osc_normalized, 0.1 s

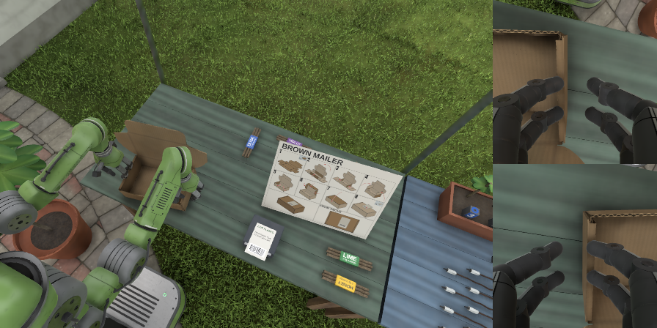R 502 -185 93, 1 1 -100, -20 98 1, 24, tips 18 -20 147, 18 20 146, -18 21 147, -18 -20 147. L 465 95 105, 0 0 -100, -20 98 0, 23, tips 18 20 147, 18 -19 147, -18 -20 146, -18 20 147. Base. Camera 201 -523 1079, 45 17 -88, 42 -91 3

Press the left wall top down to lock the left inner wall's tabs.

[0.000, 0.000, 0.000, 0.000, 0.000, 0.000, 0.51, 0.000, 0.000, 0.000, 0.000, 0.000, 0.000, 0.000, 0.000, 0.000, 0.000, 0.000, 0.000, -0.006, 0.002, -0.025, 0.000, 0.000, 0.000, 0.63, 0.000, 0.000, 0.000, 0.000, 0.000, 0.000, 0.000, 0.000, 0.000, 0.000, 0.000, 0.000, 0.000, 0.000, 0.000]
